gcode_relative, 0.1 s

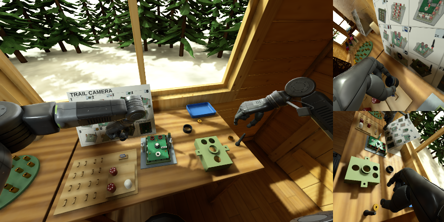R 377 -452 173, 0 1 -100, 49 87 1, 23, tips 15 20 125, 15 73 126, 6 44 74, -10 40 66, -21 39 59. L 480 112 112, 1 0 -100, -34 -94 0, 15, tips 15 -25 124, 15 -66 125, 6 -45 63, -10 -42 56, -22 -41 51. Base. Camera 96 -22 564, 74 -17 -65, -22 -98 1

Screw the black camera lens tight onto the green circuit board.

T1 G91 G1 X0.2 Y0.3 Z0.3
T2 G91 G1 X-6.1 Y-26.5 Z3.5 A0.1 B-0.1 C3.3 S0.4
